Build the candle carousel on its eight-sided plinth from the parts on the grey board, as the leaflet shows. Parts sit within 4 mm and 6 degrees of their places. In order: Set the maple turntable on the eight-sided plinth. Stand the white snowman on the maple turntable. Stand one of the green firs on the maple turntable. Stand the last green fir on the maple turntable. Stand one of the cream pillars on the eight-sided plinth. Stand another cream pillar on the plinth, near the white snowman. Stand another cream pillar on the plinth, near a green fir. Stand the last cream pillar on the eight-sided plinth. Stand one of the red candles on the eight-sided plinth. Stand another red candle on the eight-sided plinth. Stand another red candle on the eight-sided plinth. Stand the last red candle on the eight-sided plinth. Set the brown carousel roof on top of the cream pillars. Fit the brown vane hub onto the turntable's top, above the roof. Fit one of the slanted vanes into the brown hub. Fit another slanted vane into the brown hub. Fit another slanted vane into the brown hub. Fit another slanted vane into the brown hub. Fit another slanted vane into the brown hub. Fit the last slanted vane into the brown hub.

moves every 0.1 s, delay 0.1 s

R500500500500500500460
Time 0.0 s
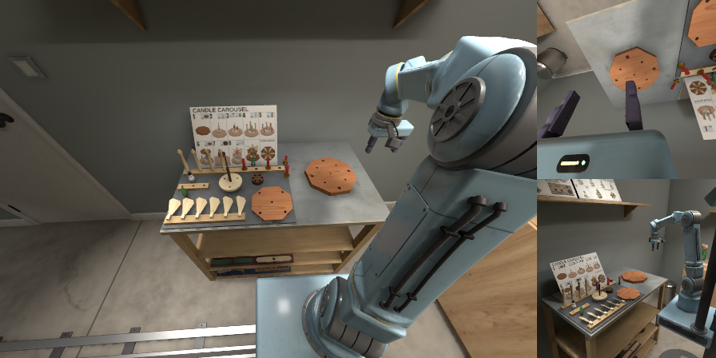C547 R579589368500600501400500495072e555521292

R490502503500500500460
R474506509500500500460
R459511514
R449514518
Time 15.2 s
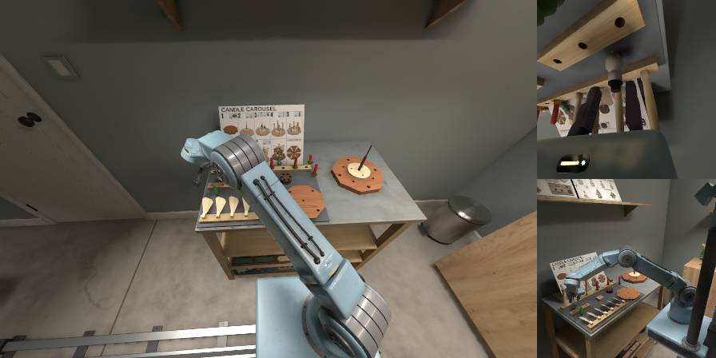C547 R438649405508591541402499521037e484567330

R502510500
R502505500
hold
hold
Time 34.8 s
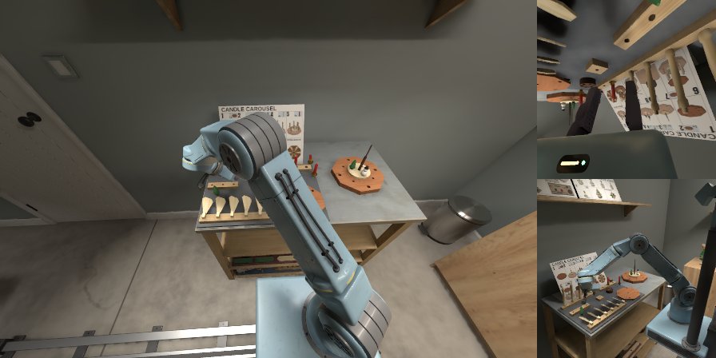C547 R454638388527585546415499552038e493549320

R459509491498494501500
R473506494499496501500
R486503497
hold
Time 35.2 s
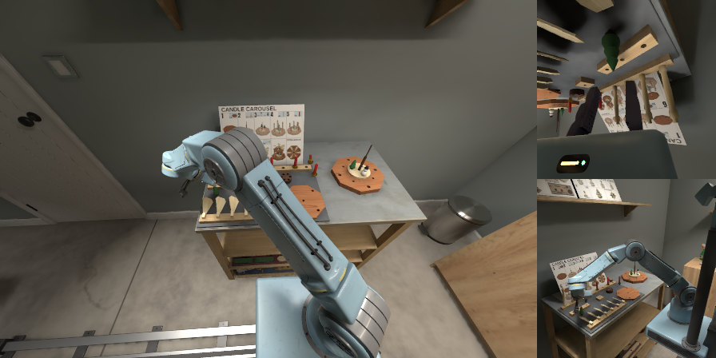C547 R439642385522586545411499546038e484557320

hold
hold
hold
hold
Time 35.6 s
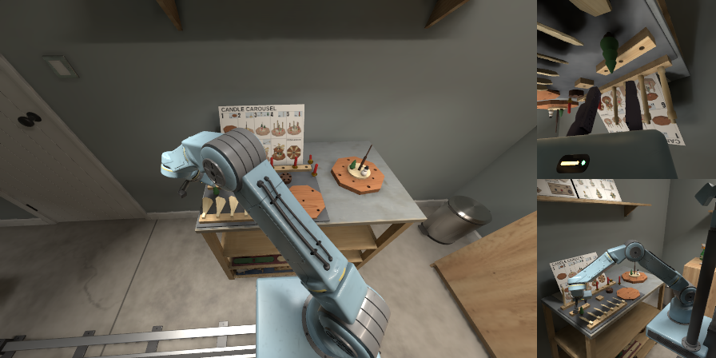C547 R438642385522587545411499545038e484557320

hold
R500500501
hold
hold
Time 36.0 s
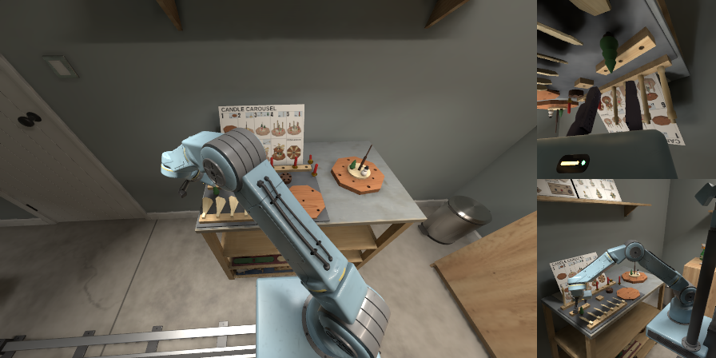C547 R438642385522587545411499545038e484557320

hold
R501510497
R501521495499500499500
R500527497e495511507
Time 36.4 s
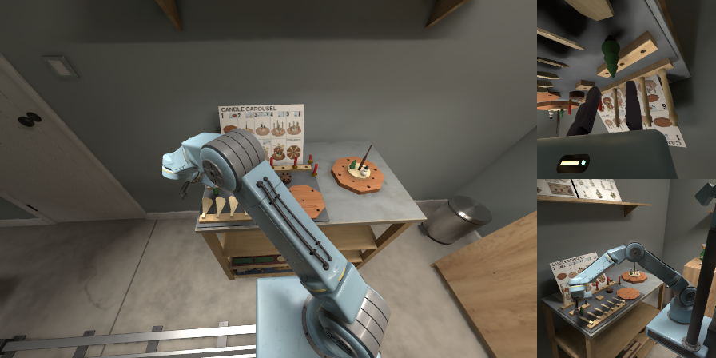C547 R438645384522587545411499546038e483558321

R500527499
R502521499
R502514498
R501506499
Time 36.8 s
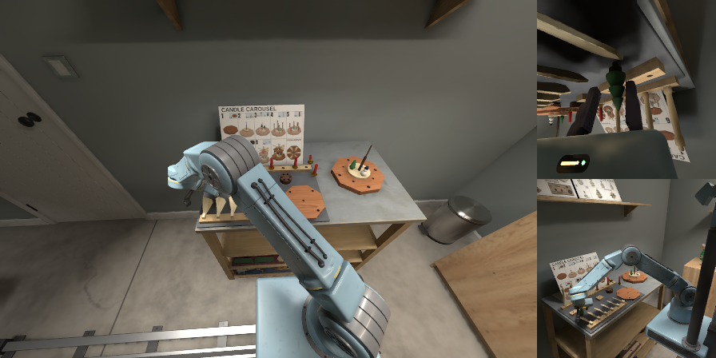C547 R439655383523587544411500546038e481563323

hold
hold
R501500500500500500462
hold
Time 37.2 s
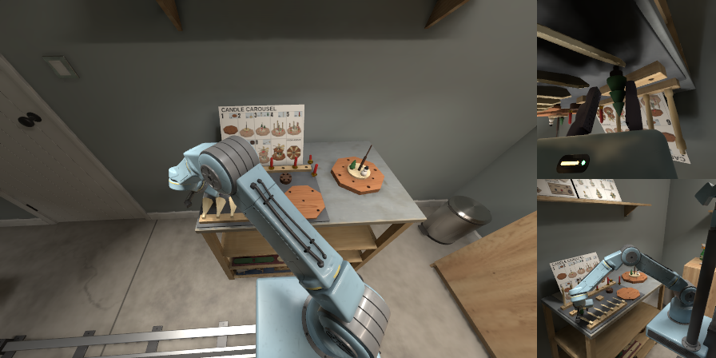C547 R439656383523587544411500546038e481563323

hold
hold
hold
hold
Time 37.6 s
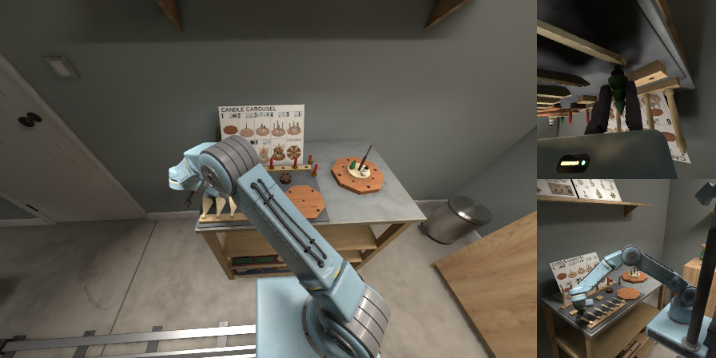C547 R439656383523587544411500546020e481563323

hold
hold
R500493501
R500484501
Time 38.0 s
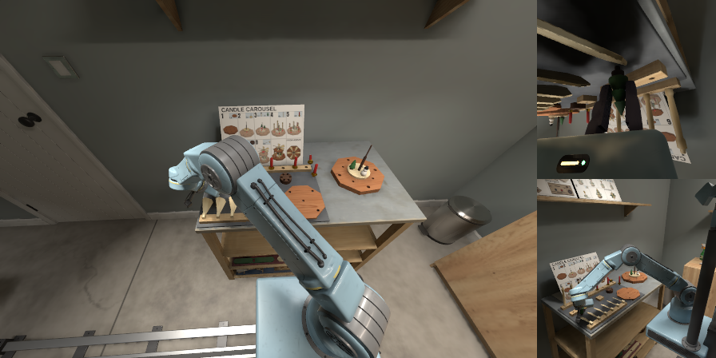C547 R439656383523587544411500546020e481563323

R500478500
R502478500500499500500
R515475501500496500500
R531471502500492500500
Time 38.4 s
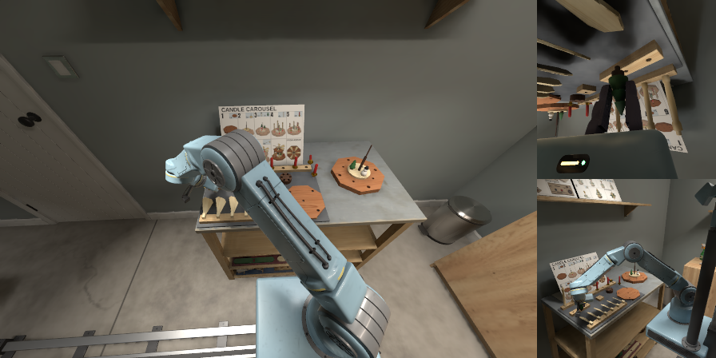C547 R440647383522587545410500544020e484558321

R542464503500490500500
R546461503499489500500
R548459502499488500500
R549459503499487500500
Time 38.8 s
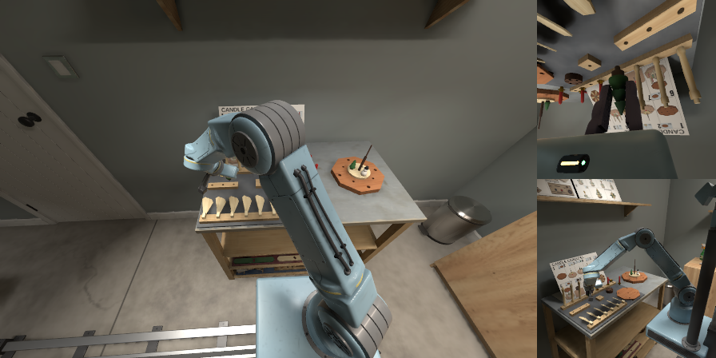C547 R458631384514587548404500529020e500543317

R549458503500487500500
R549459503500488500500
R548460502499488500500
R549461503499488500500
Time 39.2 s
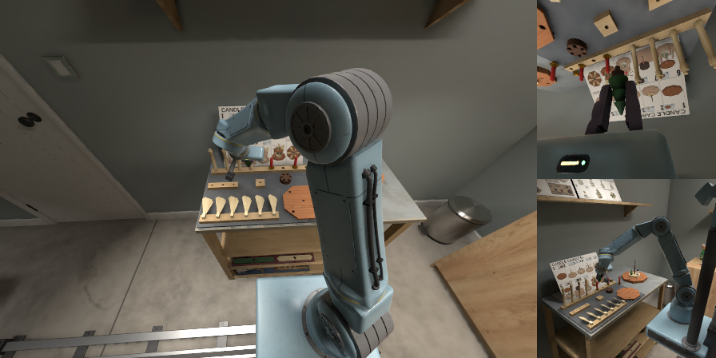C547 R480612386504587550400499510020e521529308

R550465504500488500500
R551470505500487500500
R551476507499487500500
R550481507500488500500
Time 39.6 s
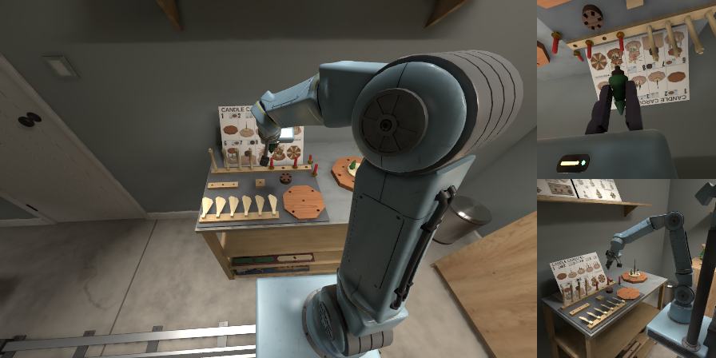C547 R502598388495587550400500491020e537522297

R550487508500489500500
R552491509500489500500
R554494510500488500500
R556497511500488500500
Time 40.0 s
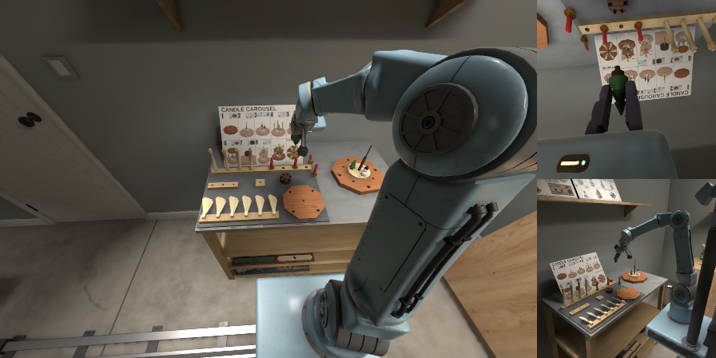C547 R525592392487587548403500474020e546520292

R558500512500488500500
R560501512500487500500e529506513
R562500511500487500500
R562500512501487500500
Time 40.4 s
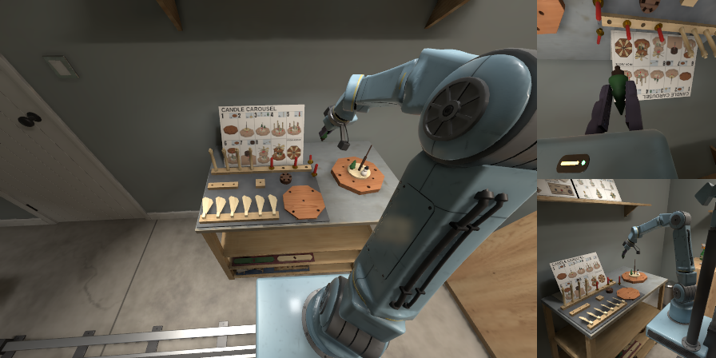C547 R551592397478587545410500457020e556522296

R561501513501487500500
R562501512500488500500
R563501512500488500500
R561500512500487500500
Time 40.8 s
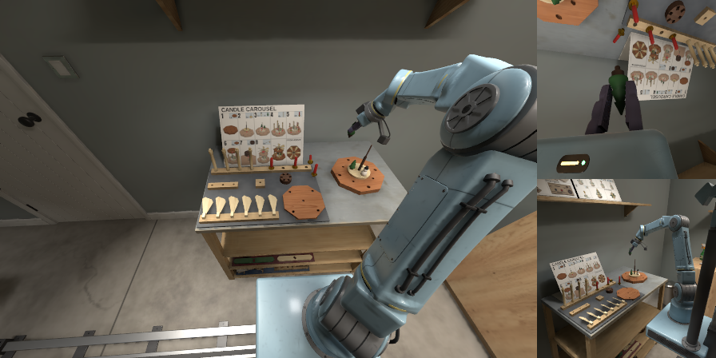C547 R579592402470586541419500441020e571528304

R561501512500487500500
R559503512500488500500
R556505512500488500500
R549513513500487500500
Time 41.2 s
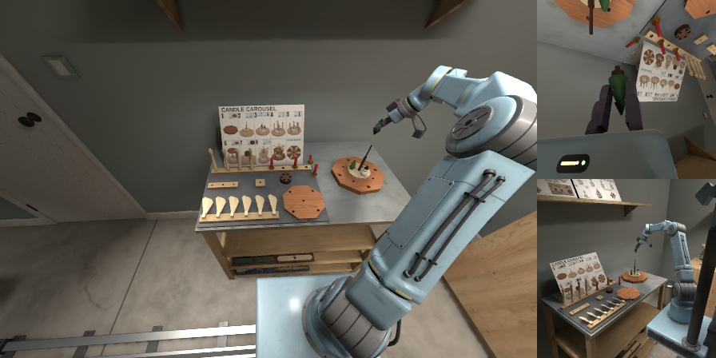C547 R605592408463586534432500426020e590541315

R542522513501486500500
R532534513501485500500
R519548513500484500500
R505558512500484500500
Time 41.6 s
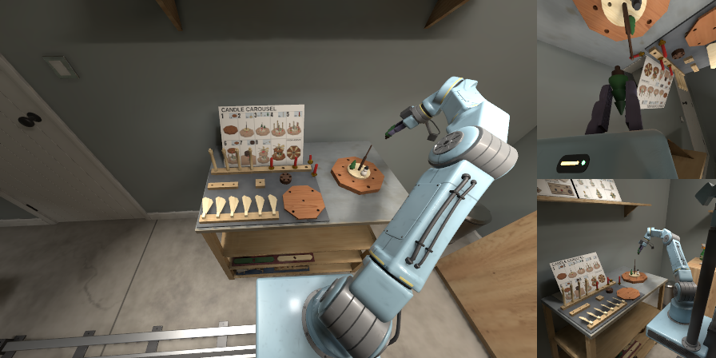C547 R623604413456586526450501413020e603561328

R494562510500486500500
R488560508500488500500
R487557507500488500500
R489549506500490500500
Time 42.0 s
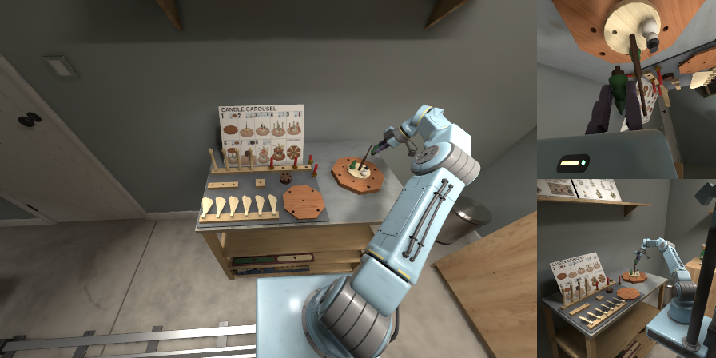C547 R620631418452586516470501405020e607577337

R491535504500493499500
R494520502501496499500
R498508501
hold
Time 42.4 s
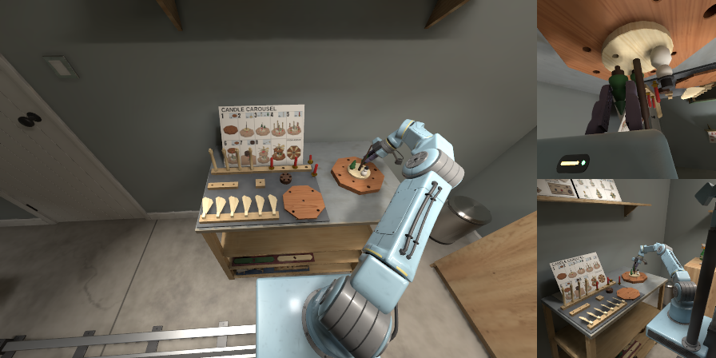C547 R617644419451586512479501402020e608585341

hold
R500500500499500500500
R502502499498500498500
R503504499498500496500
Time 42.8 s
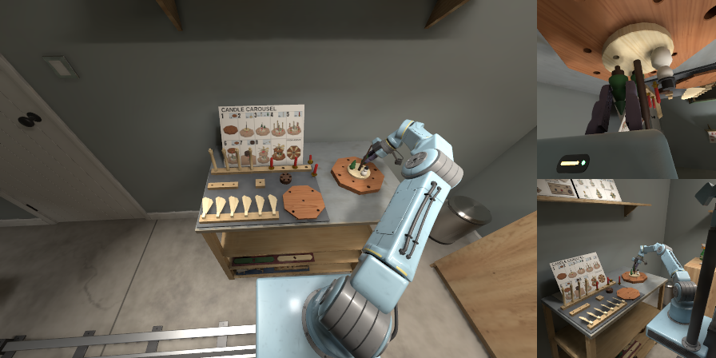C547 R617644419451587511479501402020e608585341

R503505499498500495500
R502505500
R500505500
R500505500
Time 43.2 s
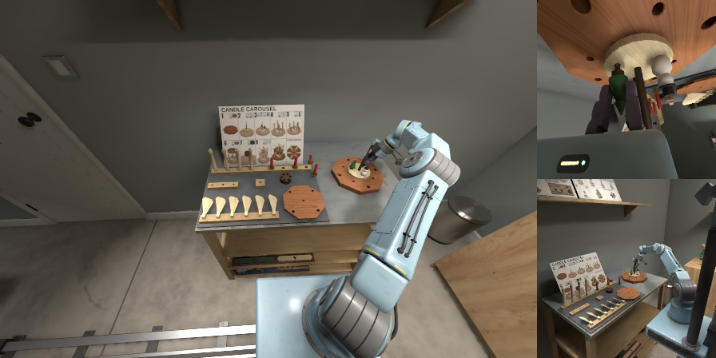C547 R618647419456589509479499402020e606585342

R499505500
R500505500
R500504500
R500504500
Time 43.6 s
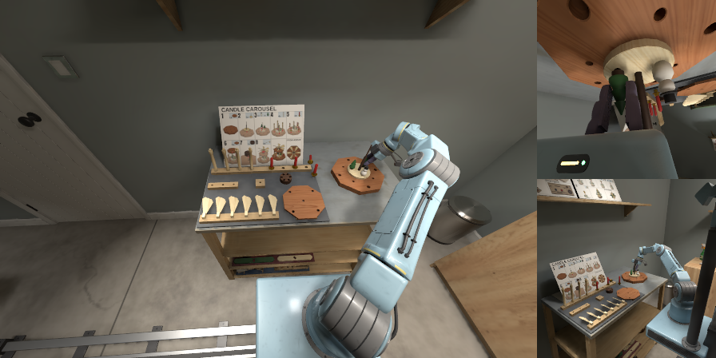C547 R618648419456589509479499402020e607586342

R500504500
R500502500
hold
hold
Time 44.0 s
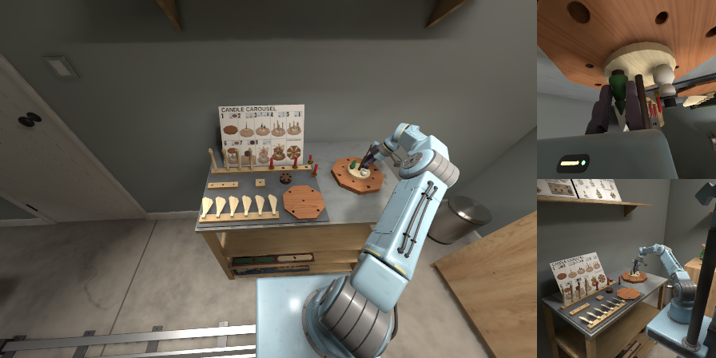C547 R618650419456589509479500402020e607586342

R500500500500500500510
hold
R500499499
R500497499
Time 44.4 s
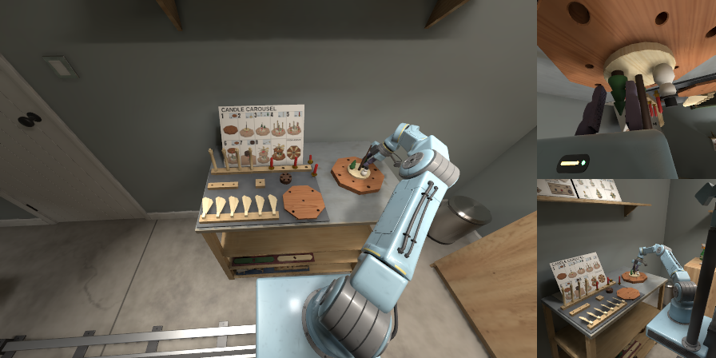C547 R618650419456589509479500402030e607586342

R500488499
R500480500
R500476500
R500477500
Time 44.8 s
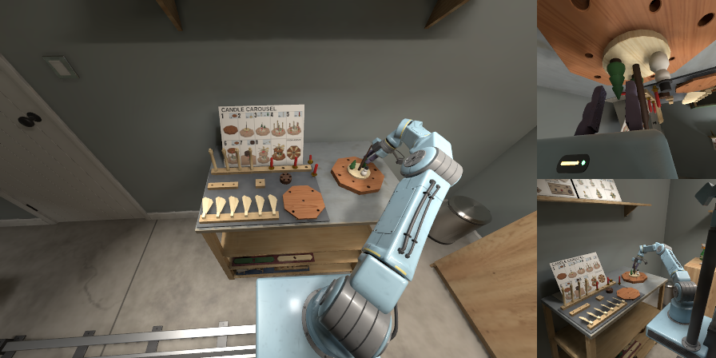C547 R618643419456589509479500402030e607584341

R500477500
R500475500500500500503
R501465495500502500500
R502454490500504499500
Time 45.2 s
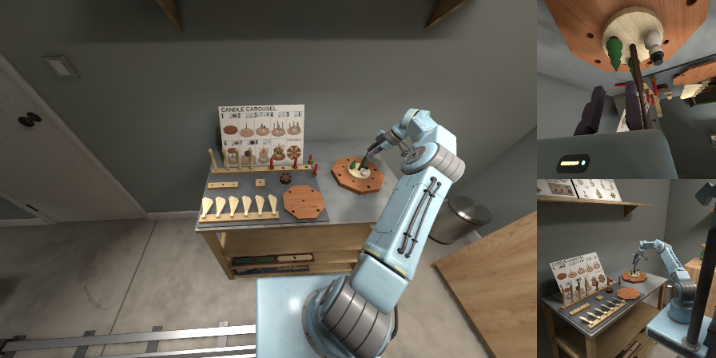C547 R618632418456589510478500402033e605580341

R501445486500505499500
R498440486499505500500
R489440485499506500500
R477444486499507499500
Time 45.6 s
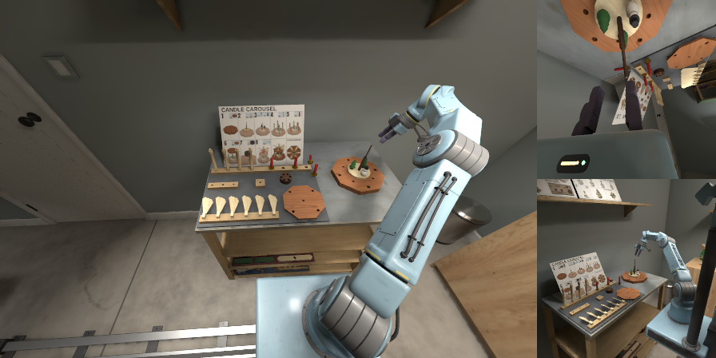C547 R617608412458590513471500404033e602567335

R461455488499507499500
R448469492500507499500
R440483496500507499500
R437493498499506499500
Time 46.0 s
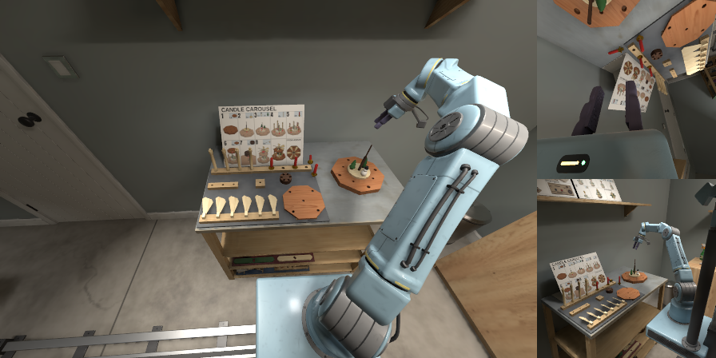C547 R598590408461590517461500408033e591548325

R435499500499505499500e471477486
R435499500500505499500
R436499499500506499500
R435500500500506499500
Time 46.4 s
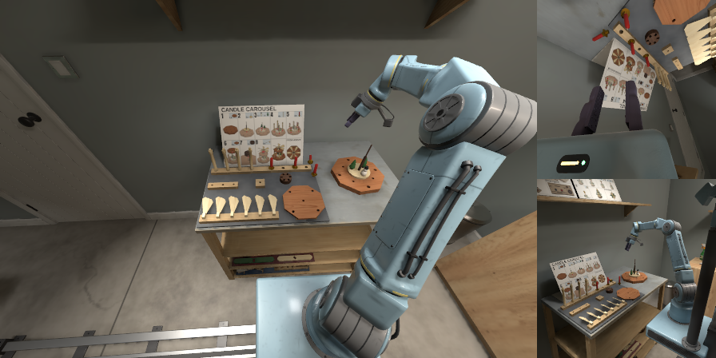C547 R569589407463591519453499412033e577537318

R434500500499505500500
R434499499499505500500
R435500500500506499500
R436500500500506499500
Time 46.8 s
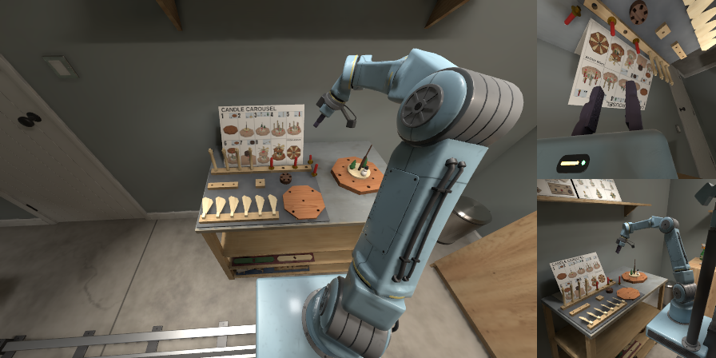C547 R540589407466592521445499416033e564532316

R434500500500505499500
R436500500500505499500
R436500499499505499500
R435500499499506499500
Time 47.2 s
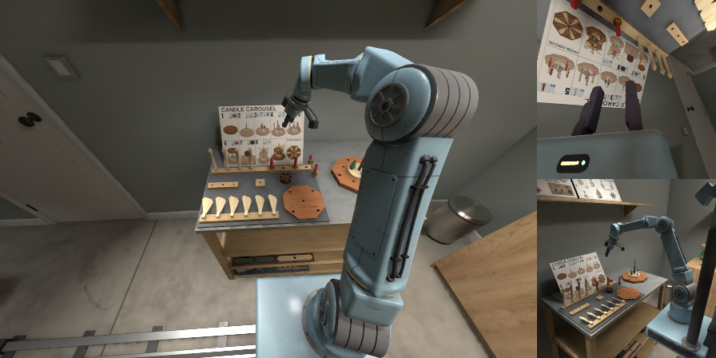C547 R511589407469592523439499421033e551530317

R435500500500506500500
R434500500500505500500
R435500500500505499500
R434500500500506499500
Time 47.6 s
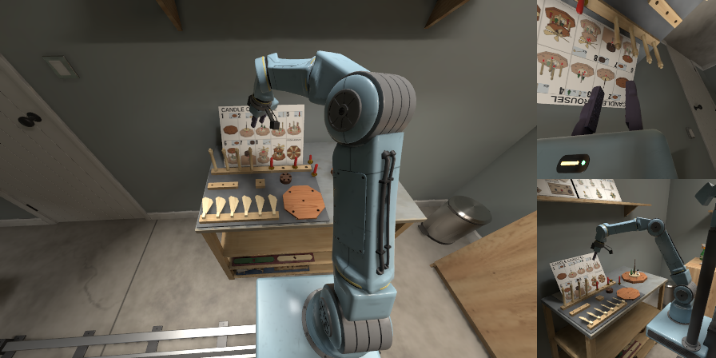C547 R482589406471593524432498426033e537533322

R434501499500506500500
R434503500500506500500
R437509503499506499500
R438518505499506499500
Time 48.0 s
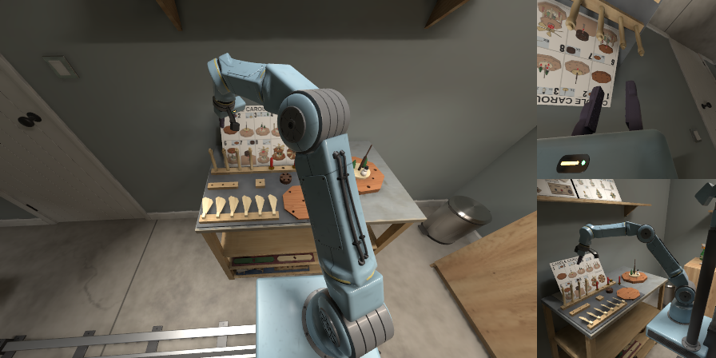C547 R453590406474593526426499433033e519541328

R449533510500507500500
R460544514500507500500
R475551518499506500500
R487552518499505500500
